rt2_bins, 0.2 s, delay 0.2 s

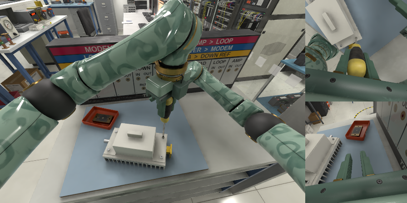R 566 -56 127, -9 88 -46, 100 10 -1, 20. L 401 -80 220, -1 0 -100, 57 -82 -1, 29. Base. Head -7 44. Camera 161 -11 493, 71 -9 -70, -12 -99 0

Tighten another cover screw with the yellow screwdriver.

0 128 128 128 128 128 128 208 128 128 128 129 126 212 255 128 128 128 128 128
